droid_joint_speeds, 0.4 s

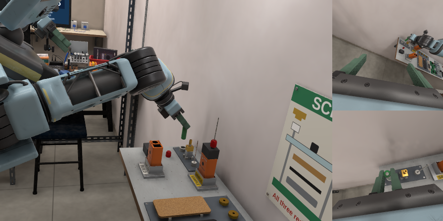R joints 138 -1 -123 69 -107 62 93, 708 -24 111, 65 -17 -74, -24 -97 1, 16. L joints 34 73 50 137 104 -90 -137, 375 358 315, 66 -38 -65, -18 -92 35, 110. Torso joints 342. Base. Camera 37 -884 552, 52 78 -34, 85 -52 12

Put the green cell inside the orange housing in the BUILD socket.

[0.43, 0.37, 0.10, 1.04, -0.03, 0.29, 0.49, 1.00, 0.00, 0.01, -0.01, 0.00, 0.00, 0.01, 0.00, 0.00, -0.001, 0.000, 0.000, 0.000]
